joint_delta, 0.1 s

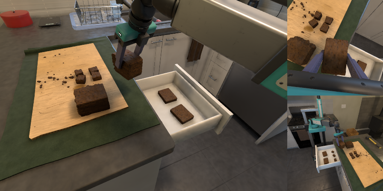R joints -27 102 179 -3 -78 8, 763 344 302, 38 14 -91, 33 -95 -1, 73. Torso joints 636. Camera 265 495 601, 66 -30 -68, -40 -92 2

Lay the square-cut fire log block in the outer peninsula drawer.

R532495478480501542496
